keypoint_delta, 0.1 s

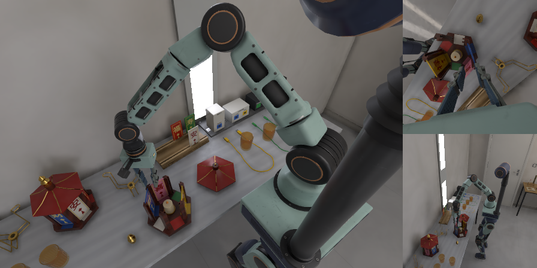R -235 679 436, -1 100 0, -100 -1 5, 30. Base. Camera 873, -5 71 70, 100 7 0

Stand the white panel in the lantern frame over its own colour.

R521499548500500495501500508 B500500500
